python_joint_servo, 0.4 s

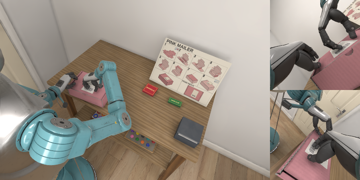R joints 50 14 -47 87 69 -83 -48, 453 -7 87, 1 1 -100, -13 99 1, 34, tips 17 23 124, 21 72 125, 5 73 125. L joints 30 31 -81 119 -55 -90 89, 440 108 95, 72 9 -69, -68 -9 -72, 15, tips 15 -33 124, 21 -63 126, 4 -63 125. Torso joints 320. Base. Camera -12 -475 841, 60 25 -76, 47 -88 8
right.servo_j([0.875, 0.246, -0.812, 1.515, 1.203, -1.447, -0.845])
right.gripper.move(0.034)
right.move_thumb(0.017, 0.023, 0.124)
right.move_index(0.021, 0.072, 0.125)
right.move_middle(0.005, 0.073, 0.125)
left.servo_j([0.531, 0.539, -1.413, 2.075, -0.962, -1.565, 1.547])
left.gripper.move(0.015)
left.move_thumb(0.015, -0.033, 0.124)
left.move_index(0.021, -0.063, 0.126)
left.move_middle(0.004, -0.063, 0.125)
torso.move(0.320)
base.move(0.000, 0.000, 0.000)

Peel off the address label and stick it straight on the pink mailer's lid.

right.servo_j([0.905, 0.221, -0.812, 1.427, 1.207, -1.442, -0.890])
right.gripper.move(0.039)
right.move_thumb(0.015, 0.019, 0.125)
right.move_index(0.021, 0.074, 0.126)
right.move_middle(0.004, 0.073, 0.126)
left.servo_j([0.532, 0.538, -1.415, 2.069, -0.956, -1.561, 1.547])
left.gripper.move(0.030)
left.move_thumb(0.014, -0.017, 0.126)
left.move_index(0.022, -0.063, 0.126)
